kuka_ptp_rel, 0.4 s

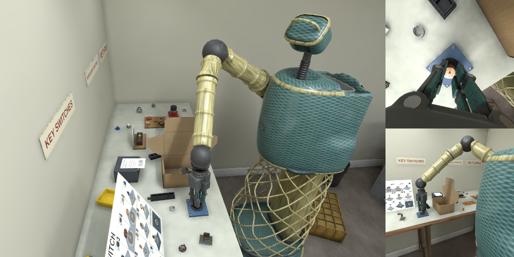R joints 125 -17 48 91 -43 -47 134, 603 305 52, 0 0 -100, -86 -52 0, 21. Torso joints 638. Base. Camera 807 1048 850, -19 -85 -50, -98 18 5

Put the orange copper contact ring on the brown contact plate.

PTP_REL {A1 -0.18, A2 -0.24, A3 -0.28, A4 0.03, A5 0.00, A6 0.40, A7 0.06}
GRIP(18.4)
